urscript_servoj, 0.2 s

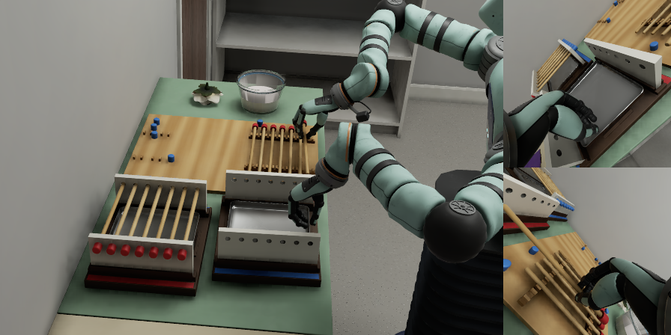R joints 101 48 -85 120 69 -93 118, 522 -35 91, 23 -3 -97, 95 20 22, 4, tips 13 30 105, 21 46 105, 6 47 105. L joints 66 89 -50 129 98 -94 101, 454 289 82, -18 -4 -98, -96 -20 18, 3, tips 13 -32 105, 20 -47 105, 5 -47 106. Torso joints 196. Base. Camera 337 1357 890, 18 -82 -54, -97 -25 4
servoj([1.7588, 0.8454, -1.4812, 2.0890, 1.2076, -1.6255, 2.0655]) # right
rq_move(244) # right
set_thumb([0.013, 0.030, 0.105]) # right
set_index([0.021, 0.046, 0.105]) # right
set_middle([0.006, 0.047, 0.105]) # right
servoj([1.1458, 1.5455, -0.8745, 2.2527, 1.7105, -1.6426, 1.7558]) # left
rq_move(247) # left
set_thumb([0.013, -0.032, 0.105]) # left
set_index([0.020, -0.047, 0.105]) # left
set_middle([0.005, -0.047, 0.106]) # left
set_torso([0.196])
set_base([0.000, 0.000, 0.0000])

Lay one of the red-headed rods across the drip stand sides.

servoj([1.7831, 0.7812, -1.4743, 2.0536, 1.2390, -1.6608, 2.0953]) # right
rq_move(255) # right
set_thumb([0.014, 0.039, 0.102]) # right
set_index([0.019, 0.043, 0.104]) # right
set_middle([0.005, 0.042, 0.103]) # right
servoj([1.1461, 1.5461, -0.8741, 2.2536, 1.7111, -1.6423, 1.7563]) # left
rq_move(246) # left
